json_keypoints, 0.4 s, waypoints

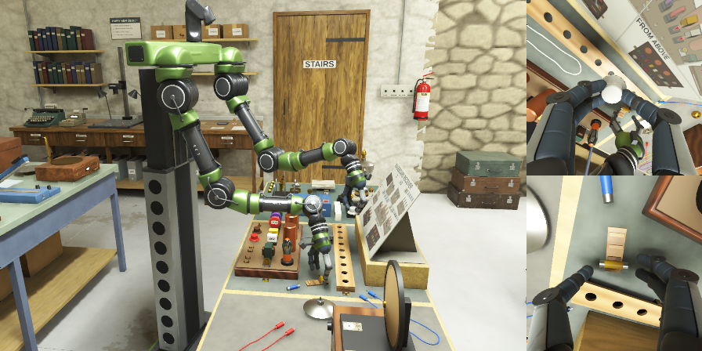R 588 -162 49, 0 -1 -100, -65 76 0, 59, tips 0 -39 145, 12 38 147, -12 38 147. L 672 45 229, 0 0 -100, 77 -64 0, 18, tips 0 17 143, 12 -19 145, -12 -18 145. Base. Camera 845 -1455 801, -33 90 -29, 94 34 -1
{"right": {"points": [588.7, -161.1, 169.4, 614.4, -191.8, 49.5, 562.5, -131.7, 49.3], "thumb": [0.0, -38.8, 145.3], "index": [11.5, 37.9, 146.5], "middle": [-11.5, 37.6, 146.6]}, "left": {"points": [672.1, 44.4, 349.5, 686.5, 32.5, 229.4, 657.2, 56.7, 229.5], "thumb": [0.0, 16.6, 142.8], "index": [11.5, -18.7, 145.4], "middle": [-11.5, -18.3, 145.2]}, "base": [0.0, 0.0, 0.000]}

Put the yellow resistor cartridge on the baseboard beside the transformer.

{"right": {"points": [589.0, -160.5, 167.8, 615.6, -191.0, 48.0, 563.2, -130.5, 47.7], "thumb": [0.0, -39.3, 145.3], "index": [11.5, 38.3, 146.6], "middle": [-11.5, 38.2, 146.6]}, "left": {"points": [671.8, 44.2, 349.6, 680.5, 36.7, 229.5, 662.8, 51.8, 229.6], "thumb": [0.0, -7.0, 131.7], "index": [11.5, 3.4, 136.5], "middle": [-11.5, 2.6, 136.3]}, "base": [0.0, 0.5, 0.000]}
